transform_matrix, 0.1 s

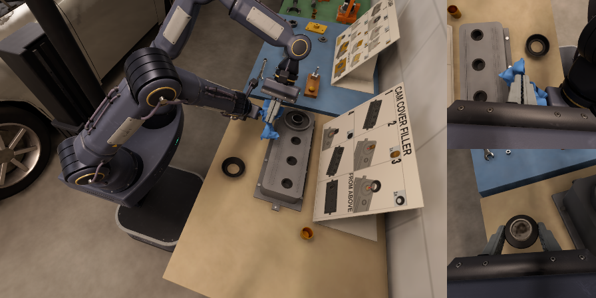R 431 256 58, 17 65 -74, 97 -24 0, 55. L 511 138 164, -11 -54 -84, -98 20 0, 2. Base. Camera 524 -397 739, -17 53 -83, 95 31 0
right matrix: 0.178 0.970 0.167 0.431 0.719 -0.244 0.650 0.256 0.672 0.005 -0.741 0.058; gripper: 0.055
left matrix: -0.171 -0.979 -0.110 0.511 -0.818 0.204 -0.537 0.138 0.549 -0.002 -0.836 0.164; gripper: 0.002
base: 0.000 0.000 0.000

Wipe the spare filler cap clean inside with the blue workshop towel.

right matrix: 0.204 0.961 0.189 0.415 0.713 -0.278 0.644 0.204 0.671 0.004 -0.742 0.071; gripper: 0.046
left matrix: -0.171 -0.979 -0.109 0.511 -0.820 0.203 -0.536 0.137 0.547 -0.002 -0.837 0.164; gripper: 0.000
